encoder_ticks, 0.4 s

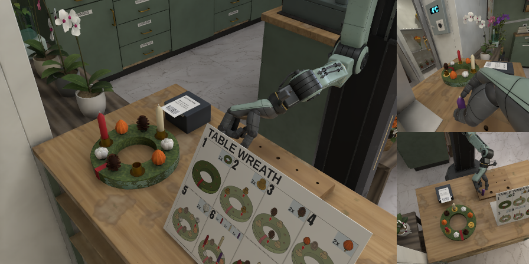R joints -10 -8 114 -39 -68 106, 584 -26 105, 66 14 -74, 21 -98 0, 19, tips 19 29 149, 20 83 150, 8 52 89, -13 48 80. Torso joints 781. Camera 1199 553 810, -51 -60 -61, -75 66 -1
1929,1954,3340,1602,1280,3252,19,19,29,149,20,83,150,8,52,89,-13,48,80,781

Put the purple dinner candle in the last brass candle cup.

1929,1950,3303,1590,1312,3281,20,19,29,149,19,83,150,8,52,90,-13,48,80,781
